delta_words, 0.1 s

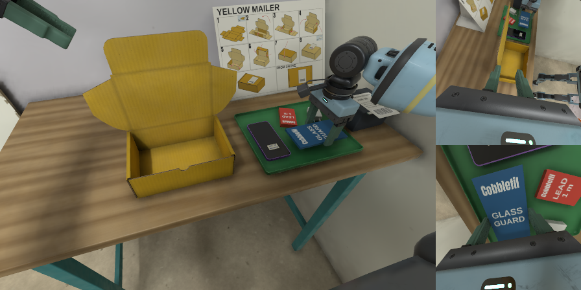R 284 393 436, 0 100 0, -29 0 96, 79. L -251 118 364, 67 71 20, 29 -1 -96, 32. Base. Head -17 46. Camera 1255, 0 72 69, 100 0 0

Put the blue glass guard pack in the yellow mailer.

R left 17 up 24 near 5 close 2 L right 0 B500500500 E500500
